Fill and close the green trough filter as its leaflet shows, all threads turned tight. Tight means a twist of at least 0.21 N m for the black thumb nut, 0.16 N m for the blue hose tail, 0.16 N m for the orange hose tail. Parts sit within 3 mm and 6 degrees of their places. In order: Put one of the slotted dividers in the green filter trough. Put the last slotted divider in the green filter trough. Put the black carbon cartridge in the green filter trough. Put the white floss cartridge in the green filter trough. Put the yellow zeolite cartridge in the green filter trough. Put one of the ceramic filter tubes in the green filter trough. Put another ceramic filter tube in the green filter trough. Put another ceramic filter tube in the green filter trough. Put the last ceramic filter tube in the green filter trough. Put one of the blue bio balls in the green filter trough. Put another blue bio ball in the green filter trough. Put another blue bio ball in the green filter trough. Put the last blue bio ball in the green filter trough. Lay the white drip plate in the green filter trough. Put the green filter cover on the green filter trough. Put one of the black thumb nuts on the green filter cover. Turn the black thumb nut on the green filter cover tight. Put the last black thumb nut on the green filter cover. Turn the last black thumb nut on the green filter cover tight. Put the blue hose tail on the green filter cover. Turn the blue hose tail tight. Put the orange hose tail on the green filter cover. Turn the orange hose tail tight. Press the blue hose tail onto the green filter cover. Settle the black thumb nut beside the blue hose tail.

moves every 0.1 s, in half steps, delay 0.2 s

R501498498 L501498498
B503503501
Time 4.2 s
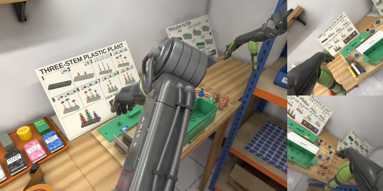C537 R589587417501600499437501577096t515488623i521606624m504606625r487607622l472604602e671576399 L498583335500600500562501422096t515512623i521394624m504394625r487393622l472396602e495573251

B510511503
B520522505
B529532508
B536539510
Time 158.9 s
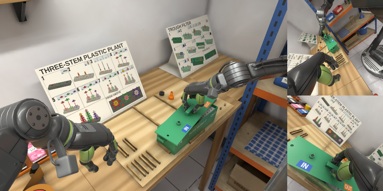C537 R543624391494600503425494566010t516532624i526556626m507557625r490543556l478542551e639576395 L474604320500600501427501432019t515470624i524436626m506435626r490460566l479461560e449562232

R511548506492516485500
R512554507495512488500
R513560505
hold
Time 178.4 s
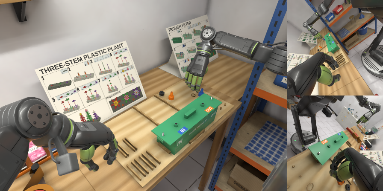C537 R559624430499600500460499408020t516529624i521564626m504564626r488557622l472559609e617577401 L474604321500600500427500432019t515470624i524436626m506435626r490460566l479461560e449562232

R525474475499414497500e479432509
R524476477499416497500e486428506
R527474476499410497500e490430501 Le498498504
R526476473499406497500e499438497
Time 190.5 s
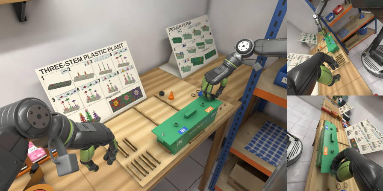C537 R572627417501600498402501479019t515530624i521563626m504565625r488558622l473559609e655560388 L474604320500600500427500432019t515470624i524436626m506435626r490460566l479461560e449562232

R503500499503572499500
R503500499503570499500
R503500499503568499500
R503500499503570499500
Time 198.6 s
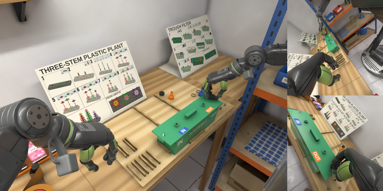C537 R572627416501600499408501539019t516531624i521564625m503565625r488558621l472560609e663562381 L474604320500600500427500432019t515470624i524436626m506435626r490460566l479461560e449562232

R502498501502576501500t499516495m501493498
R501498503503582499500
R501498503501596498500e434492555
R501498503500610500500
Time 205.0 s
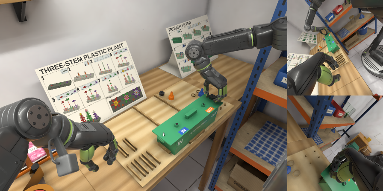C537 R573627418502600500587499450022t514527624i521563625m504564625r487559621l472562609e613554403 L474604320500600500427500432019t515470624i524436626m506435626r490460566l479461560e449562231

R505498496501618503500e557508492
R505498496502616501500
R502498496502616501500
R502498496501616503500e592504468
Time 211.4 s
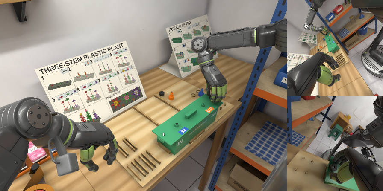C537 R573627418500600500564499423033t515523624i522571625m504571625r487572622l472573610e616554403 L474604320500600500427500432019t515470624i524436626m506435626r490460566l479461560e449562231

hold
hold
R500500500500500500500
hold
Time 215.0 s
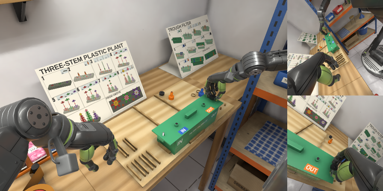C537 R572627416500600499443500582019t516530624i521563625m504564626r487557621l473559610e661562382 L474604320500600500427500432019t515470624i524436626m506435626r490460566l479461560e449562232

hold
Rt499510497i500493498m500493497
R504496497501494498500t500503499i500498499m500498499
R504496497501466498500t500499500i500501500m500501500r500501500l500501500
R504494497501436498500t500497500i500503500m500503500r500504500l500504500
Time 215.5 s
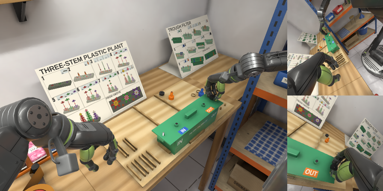C537 R572627417499600500449500586019t516529624i521563625m504564626r487557621l473559610e660562384 L474604320500600500427500432019t515470624i524436626m506435626r490460566l479461560e449562232

R504496497501426498500t499495500i500505500m500505500r500506500l500506500
R502500496501426498500t498493500i500506500m500508499r500512500l501510500
R501500498503446499500t499496500i499506500m500505499l501509500
R498498499502476501500i500503500r500508500l500508500
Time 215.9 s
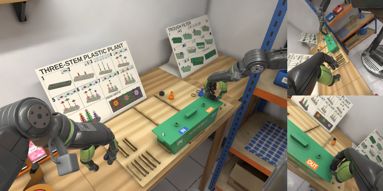C537 R572627416500600499422501562026t516526624i521567625m504567626r487561621l473563610e663562380 L474604320500600500427500432019t515470624i524436626m506435626r490460566l479461560e449562232

hold
Ri500499500m500499500
Rt500501500i500500501r500499500
Rt500511500i500489500m500488500r500488500l499490500
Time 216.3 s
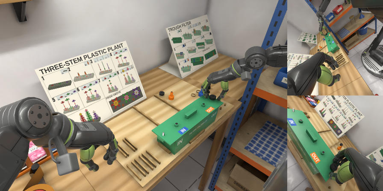C537 R572627417500600500409501542035t515522624i521572625m504572625r487571622l473573610e663562380 L474604321500600500427500432019t515470624i524436626m506435626r490460566l479461560e449562232

Ri500488500
R501496498500502500500t500511500i500491499m500489500r500493500l500489499
Rt500503499i500497499m500499499r500497500l501495499
R504498497t501513495i499493497m500498497
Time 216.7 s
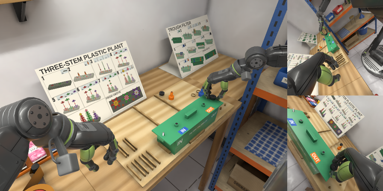C537 R572627417500600500409500542022t515528624i521565626m504564626r487563622l472566610e663562380 L474604320500600500427500432019t515470624i524436626m506435626r490460566l479461560e449562232

R504498497500502500500t502522492i499488496m501495497
Rt502523491i499486495m501493497
Rt501514496i499489497m501494498
R501498498500518500500
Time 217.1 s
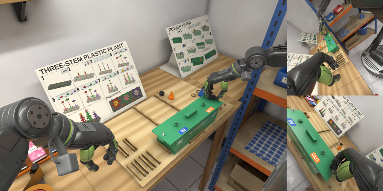C537 R572627416501600499410501543020t515530624i521565626m504565625r487560622l473561609e664562380 L474604320500600500427500432019t515470624i524436626m506435626r490460566l479461560e449562232

R501500498500546500500m500494498
R499500497500566500500
R501502498500576500500t502515496
R500502500502582501500t503518494i499487496m500493498
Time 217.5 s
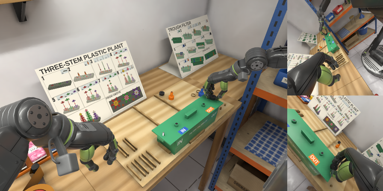C537 R572628416500600499417501556020t515530624i521565626m504565625r487560622l473561609e664562380 L474604320500600500427500432019t515470624i524436626m506435626r490460566l479461560e449562232

R500502500500588500500t504521492i499486495m501492497
R500502500500592500500t505521492e431494556
R503500499501568498500t507521492
R503500499501530498500i499487496
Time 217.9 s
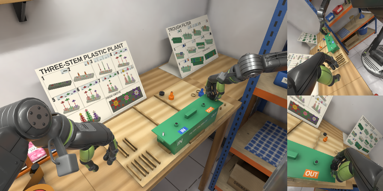C537 R572628416500600500463500593019t512531623i521565625m504565625r487560622l473561609e657562386 L474604320500600500427500432019t515470624i524436626m506435626r490460566l479461560e449562232

hold
Rt510522492
hold
R503500499500522500500
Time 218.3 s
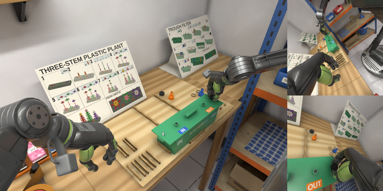C537 R572628417500600500492500600019t511530623i522564625m505565625r487560622l473561609e649561391 L474604320500600500427500432019t515470624i524436626m506435626r490460566l479461560e449562232

R503500499500550500500
R503500499498566499500t510522493e434494535 Le498500504
R503500499498570499500
R503500499500552500500
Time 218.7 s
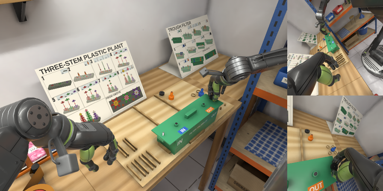C537 R572628417500600501509499600019t512531623i522564625m505565625r487560622l473561609e645561394 L474604320500600500427500432019t515470624i524436626m506435626r490460566l479461560e449562232

Rt513523492m499492497
hold
Rt507521492m500491496
Rt505518494i499490497m500492497
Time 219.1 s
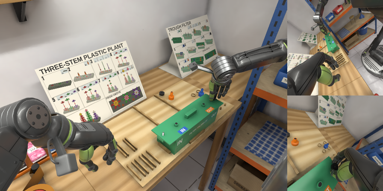C537 R571628417500600501543499590018t516531624i522563625m504565625r487560622l473561609e635561398 L474604320500600500427500432019t515470624i524436626m506435626r490460566l479461560e449562232

R505498496t502508498i499495499m500496499
R504498497498502499500t500499500i500501500m500501500
R504496497t500497500i500503500m500503500r500503500l500503500
Rt500496500i500505500m500505500r500505500l500505500
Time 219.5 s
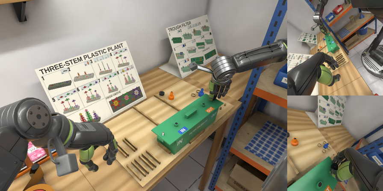C537 R572628417501600501543499590018t517531624i522563625m503566625r487560622l473561609e635561399 L474604320500600500427500432019t515470624i524436626m506435626r490460566l479461560e449562231

R501494498t499493500i499506500m500506500r500509500l500510500
Rt498494500i499506500m500503500r500509500l500510500
Ri499504500r500507500
Ri500501500
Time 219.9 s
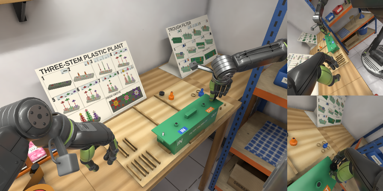C537 R572627417501600500544500590030t517525624i522569625m503571625r487567622l473568609e635561398 L474604320500600500427500432019t515470624i524436626m506435626r490460566l479461560e449562231

R499498497
Rt500500501
R501498498500498500500
R503496499500468500500
R504494497500426500500
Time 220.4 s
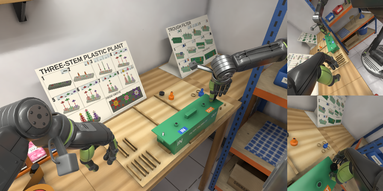C537 R572627417501600500543500590034t515522624i521571625m503571625r487572622l473573609e635561399 L474604320500600500427500432019t515470624i524436626m506435626r490460566l479461560e449562232

R505492496500402500500
R505492496500394500500
R504496497501398503500
R503500499501406503500
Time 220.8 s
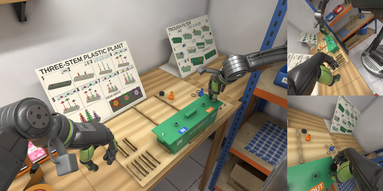C537 R572627417501600499500501600034t515522625i521571625m503571625r487572622l473573609e647561393 L474604320500600500427500432019t515470624i524436626m506435626r490460566l479461560e449562231

R501502498500414500500
R501502498500420500500
R503500499499426502500
R502498501501440503500
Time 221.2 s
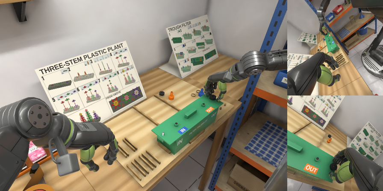C537 R572627416502600499435501576034t515522625i521571625m503571625r487572622l473573609e661562382 L474604320500600500427500432019t515470624i524436626m506435626r490460566l479461560e449562232

R502496501501468503500
R501498498
hold
hold
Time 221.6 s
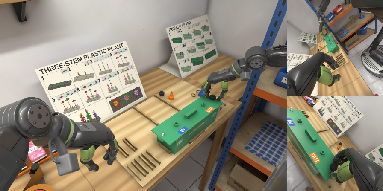C537 R572627417500600500410501543034t515523625i521571625m503571625r487572622l473573609e663562380 L474604320500600500427500432019t515470624i524436626m506435626r490460566l479461560e449562232

R501498498500502500500t500510500i500491500m501490500r500490500l500490500
Rt500513500i500488500m501488500r500488500l500488500
R501498498500502500500t500509500i500491500m500492500r500492500l500492500
R501498498500502500500t500507498i499497499m500499499r500497500l500497500
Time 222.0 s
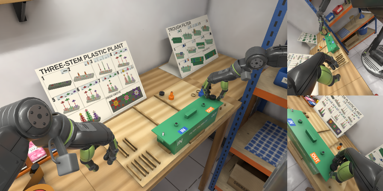C537 R572627417500600500410500543025t515527625i521567626m504567626r487567622l472568609e664562380 L474604320500600500427500432019t515470624i524436626m506435626r490460566l479461560e449562232

R502498496500502500500t501517494i499494497m500497497
R502498496500502500500t502526489i499489495m500494496
Rt502524491i499488496
R498498499500506500500t502524491i499485496m501490497r500498500l500498500
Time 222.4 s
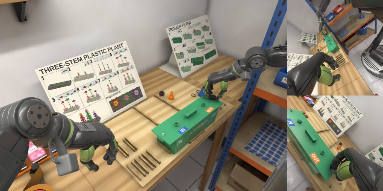C537 R573627416500600499411501545020t515531624i521565625m504566625r487561622l472563609e664562380 L474604320500600500427500432019t515470624i524436626m506435626r490460566l479461560e449562232

R498498499500530500500
R499500497500556500500
R501502498501572498500t504524491
R502502501501582498500
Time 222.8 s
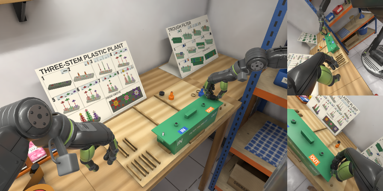C537 R572628416500600499418501558019t513532624i521564626m504566626r487560622l472561609e663562380 L474604320500600500427500432019t515470624i524436626m506435626r490460566l479461560e449562232

R503502504500588500500t510524492i499488496m500488496e453496541 Le498500499
R504502505500592500500t514524492
R505502503503580499500t517524491i498490496m500488495e436494547 Le498500499
R506500501501548498500t519525491
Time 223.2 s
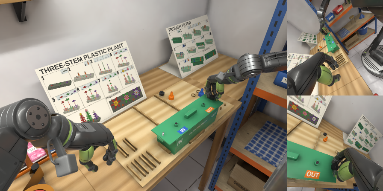C537 R571628416500600499464501593017t505532623i523561625m504567626r487559622l472561609e658562385 L474604320500600500427500432019t515470624i524436626m506435626r490460566l479461560e449562232

Rt521525491i497489496m500490496
hold
Rt522525491
R503500499500510500500
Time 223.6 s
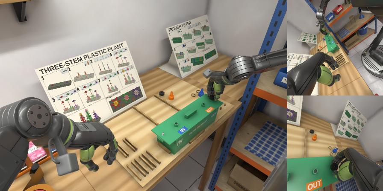C537 R572628417500600500492500600016t505532623i522562625m504565626r487559622l472561609e650561391 L474604320500600500427500432019t515470624i524436626m506435626r490460566l479461560e449562232

R503500499500532500500
R501500498500542500500
R499500497500528500500
Ri498485495m500493497
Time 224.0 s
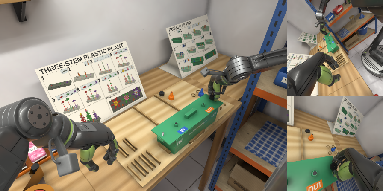C537 R572628417500600500505500600016t507533623i522564625m504563625r487559622l472561609e647561393 L474604320500600500427500432019t515470624i524436626m506435626r490460566l479461560e449562232

hold
hold
R499498497t512515496i498491497m500496499
Rt502502500i499498500m500499500
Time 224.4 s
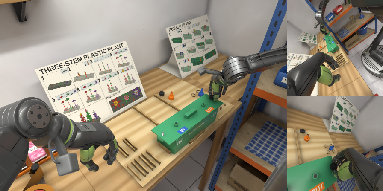C537 R572628417500600500512500599016t507533623i523564625m503563625r487559622l472561609e644561394 L474604320500600500427500432019t515470624i524436626m506435626r490460566l479461560e449562232

R501496498t500498500i500502500m500502500r500502500l500502500
R501494498t501496500i500504500m501504500r500504500l500504500
Rt503490501i500508500m501508500r500512500l499512500
Rt507487501i499510500m501511500r500510500l499513500
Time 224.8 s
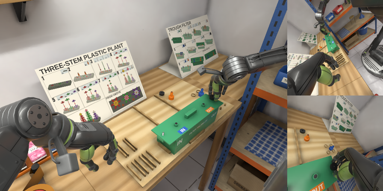C537 R572628417500600500513500599019t505531623i523566626m503564625r487560622l472562609e644561394 L474604320500600500427500432019t515470624i524436626m506435626r490460566l479461560e449562232

Rt508490501i498506500m500506500r500509500l500510500
Rt506496500i498501499r500505500
Ri499498500
Rt502501500
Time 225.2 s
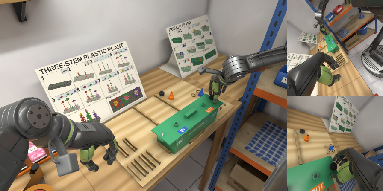C537 R572627417500600500513500599040t512519624i522575626m504574625r487572622l472575609e644561394 L474604320500600500427500432019t515470624i524436626m506435626r490460566l479461560e449562232

R501492498t501500500i500501500m500501500r500501500l500501500
R497470501i500501500
R487454507500496500500
R453474532500480500500e469484515 Le497500501
R417508557498466499500e437488528
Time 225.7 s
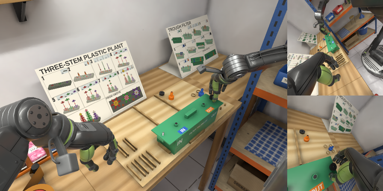C537 R572625417500600500513500599039t515520624i521574625m504574625r487574622l472576609e644560394 L474604320500600500427500432019t515470624i524436626m506435626r490460566l479461560e449562232

R399528570501460498500
R394536570500460500500
R397538569502460501500
R398538568502458501500e414512520
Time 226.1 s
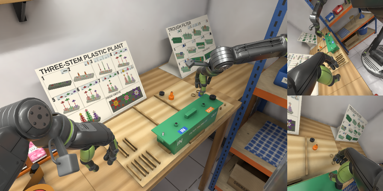C537 R557625427501600499493501600040t515520624i521575626m504574625r487575622l472576609e634559399 L474604320500600500427500432019t515470624i524436626m506435626r490460566l479461560e449562232

R398538568501458503500e410512515
R401536565501460503500
R418532556502468501500
R439522542504476502500
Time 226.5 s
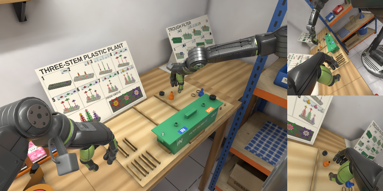C537 R534633442501600499463501593040t515520624i521575626m504575625r487575622l472576609e615561403 L474604320500600500427500432019t515470624i524436626m506435626r490460566l479461560e449562231

R468512521
R493504505501496503500
R503498499
hold
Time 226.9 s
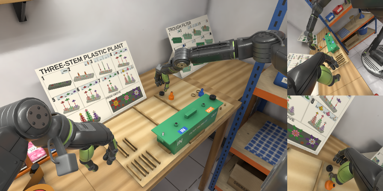C537 R520639452501600500447501585040t515520624i521575626m504575625r487575622l472576609e602565403 L474604320500600500427500432019t515470624i524436626m506435626r490460566l479461560e449562231

R501502498
R503524504
R504544509
R506548506
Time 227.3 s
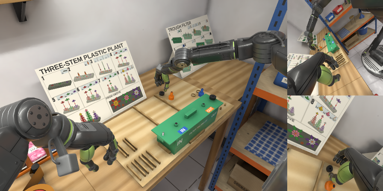C537 R521639452500600500447500585040t515520624i521575626m504575625r487575622l472576609e602566403 L474604320500600500427500432019t515470624i524436626m506435626r490460566l479461560e449562231

R502536501
R501520498
hold
hold
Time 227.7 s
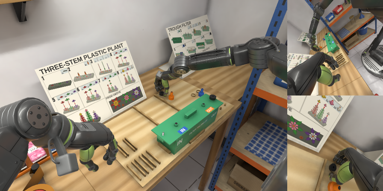C537 R521648453500600499447501585040t515520624i521575626m504575625r487575622l472576609e600571403 L474604320500600500427500432019t515470624i524436626m506435626r490460566l479461560e449562231

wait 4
R503496499
hold
hold
hold
Rt500504500i500494500m500495500r500494500l501494500
hold
Rt500504500i500494500r500494499l500495500
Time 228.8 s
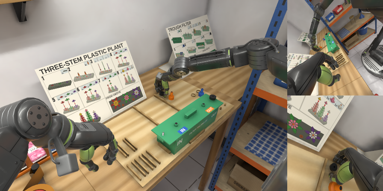C537 R521649453500600500447500585040t515520624i521575626m504575625r487575622l472576609e600571403 L474604320500600500427500432019t515470624i524436626m506435626r490460566l479461560e449562231

Rt500503500i500494500m500495500r500494499l500495500
Rt500503500i500494500r500494500l500495500
Rt500503500i500494500m500495500l500495500
Rt500503500i500494499m500495500r500495500l500495500
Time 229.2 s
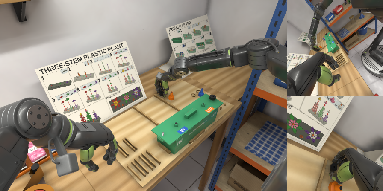C537 R521649453500600500447500585029t515524624i521567626m504569625r487567621l472570609e600571403 L474604320500600500427500432019t515470624i524436626m506435626r490460566l479461560e449562231

Rt500499500i500499499m500495500r500494500l500495500
Rm500495500l500495500
Rm500495500r500495500l500495500
Rt501504500i500499500m501500500r500499500l500498500
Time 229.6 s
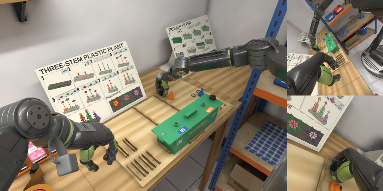C537 R521649453500600500447500585023t514525624i521563626m504563625r487560622l472563609e600571403 L474604320500600500427500432019t515470624i524436626m506435626r490460566l479461560e449562231

Rt501512498i499496499m500500499
Rt501518496i499492498m500498498
Rt501515496m500496498
R501484494500492500500t501510497i500493498e502486501
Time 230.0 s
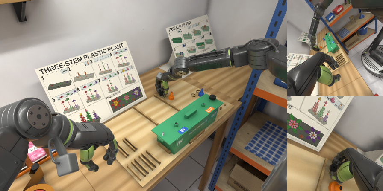C537 R521649453500600500447500585022t515525624i521563625m504562626r487557622l472559609e600571403 L474604320500600500427500432019t515470624i524436626m506435626r490460566l479461560e449562231

R500462484500480500500t501509498
R500452470500462500500t500509498
R499464452500440500500e535476503
R499474443500428500500t500512497
